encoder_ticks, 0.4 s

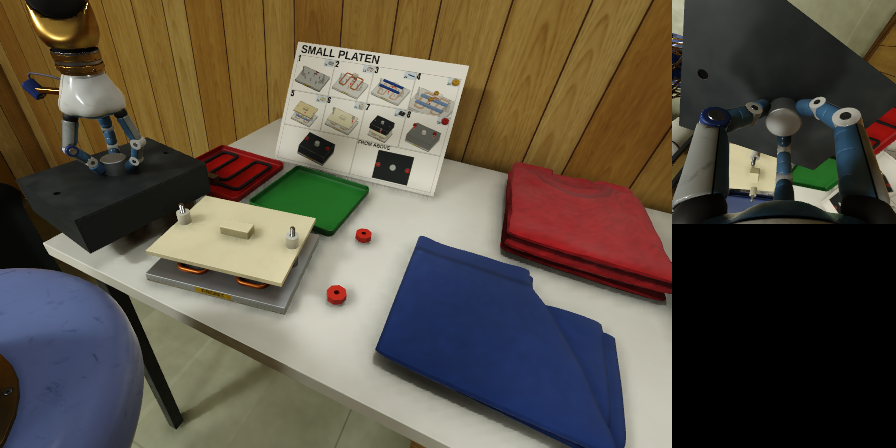R joints -36 36 2 101 -1 43 47, 441 288 123, 0 0 -100, 99 -16 0, 33, tips 0 -25 146, 21 12 146, -21 12 146. Torso joints 577. Camera 109 -271 416, 74 30 -60, 42 -90 7
1641,2460,2068,3196,2031,2532,2586,33,0,-25,146,21,12,146,-21,12,146,577

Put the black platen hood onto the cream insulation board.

1644,2335,1996,3240,2077,2613,2758,18,0,1,133,-11,-5,125,11,-7,124,578
